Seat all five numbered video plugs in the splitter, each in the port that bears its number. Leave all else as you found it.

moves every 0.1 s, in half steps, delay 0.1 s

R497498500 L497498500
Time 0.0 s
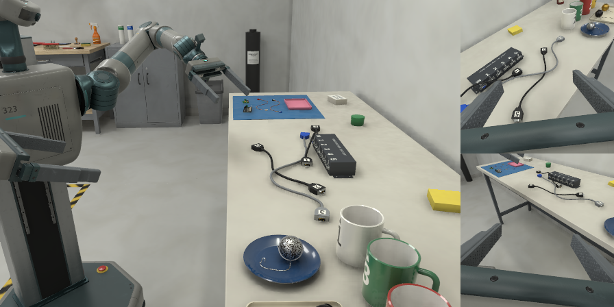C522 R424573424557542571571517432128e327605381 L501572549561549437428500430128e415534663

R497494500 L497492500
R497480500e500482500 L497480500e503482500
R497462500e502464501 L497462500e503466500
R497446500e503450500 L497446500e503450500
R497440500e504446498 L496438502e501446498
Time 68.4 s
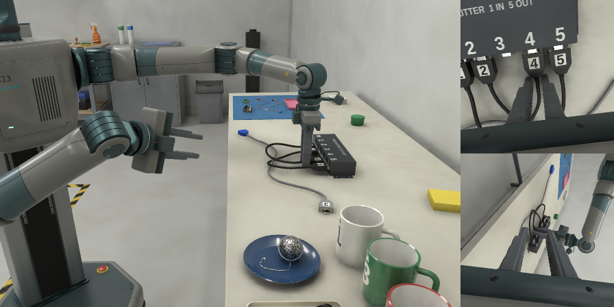C522 R478582464552538576522407531034e366592404 L555619520500600500501500400017e496546582

L498458496501502498500
L499422489501510496500
L502410463499534486500
L505422434498560477500
L508446411494578472500e501478473
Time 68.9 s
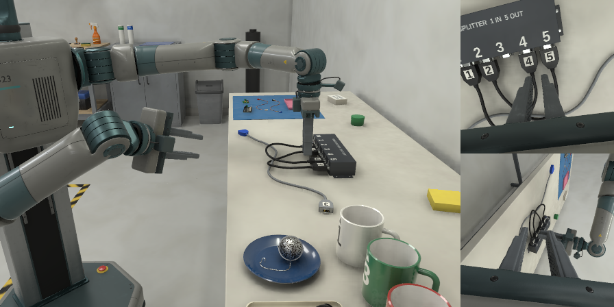C522 R478582464552538576521407531034e366592404 L556604512509600498476500403017e496541580

L510464402490584471540
L508478401484586472540
L507482400480588474540
L502490399476586478533
L499494396474586481500
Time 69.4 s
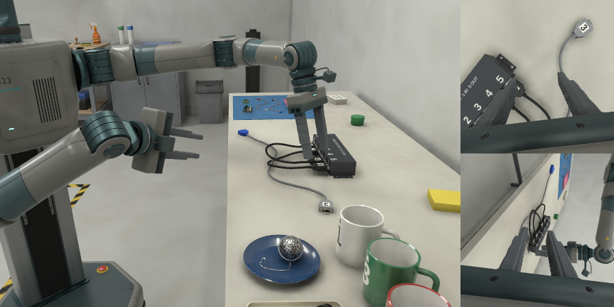C522 R478582465552538576522407531034e367592403 L558600491520595477424500435090e496541577

L498502395471586484500
L496506397469586488500
L494512403466584491500
L492516406468580495500
L492528421473568499500
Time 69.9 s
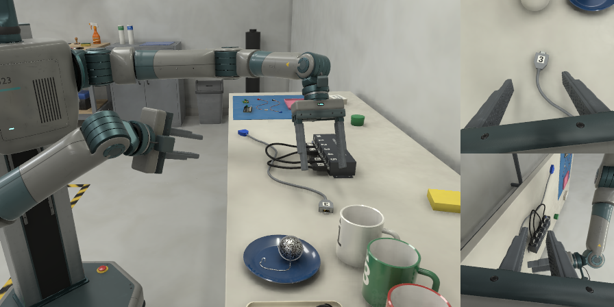C522 R478582464552538576522408531034e367592403 L558602468500585447400499498090e498550565

L490540436477554500500
L490540458484538500500
L492524478491522498500
L492508494
hold
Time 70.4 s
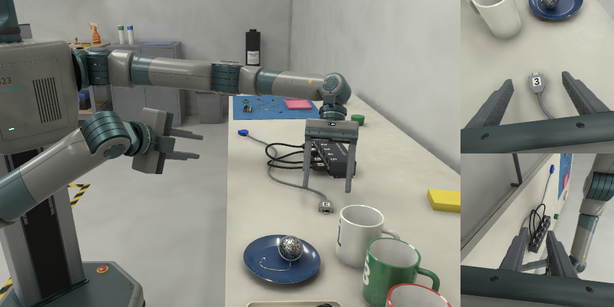C522 R479582464552538576522407531034e367592403 L556610458484579440403500526090e496556546

hold
hold
hold
hold
L493494499
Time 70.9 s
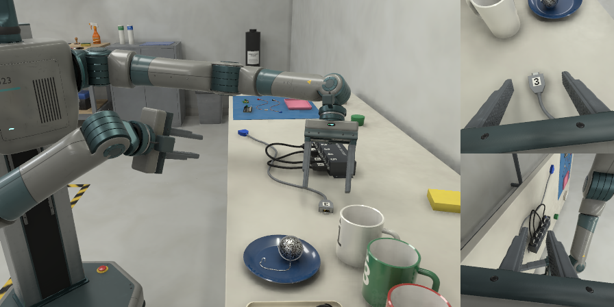C522 R478582464552538576522407531034e367592403 L556610459484579440403500526090e496556547

hold
hold
hold
L493512484500494500460
L493526471500490500460
